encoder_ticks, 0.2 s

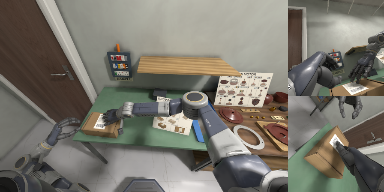R joints -4 79 -104 71 66 -35 0, 485 187 87, 31 -3 -95, 11 99 1, 18, tips 56 104 74, 25 127 112, 5 146 110, -18 145 97, -40 121 88. L joints 64 15 2 72 104 -102 -71, 407 383 167, 63 -69 -36, -47 2 -88, 27, tips 15 -26 124, 21 -68 125, 4 -68 126, -12 -68 121, -27 -71 109. Torso joints 584. Base. Head 0 43. Camera 116 2 671, 73 0 -68, 0 -100 0
1999,2952,860,2854,2796,1655,2043,18,56,104,74,25,127,112,5,146,110,-18,145,97,-40,121,88,2776,2224,2070,2871,3226,890,1244,27,15,-26,124,21,-68,125,4,-68,126,-12,-68,121,-27,-71,109,584,0,0,2048,2047,2536

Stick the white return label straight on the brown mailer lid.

1985,2933,835,2836,2772,1677,2069,29,56,104,74,27,143,98,4,153,102,-18,145,97,-40,123,85,2789,2270,2076,2852,3229,878,1276,27,15,-26,124,21,-68,125,4,-68,126,-13,-68,121,-27,-71,109,583,0,0,2048,2047,2536
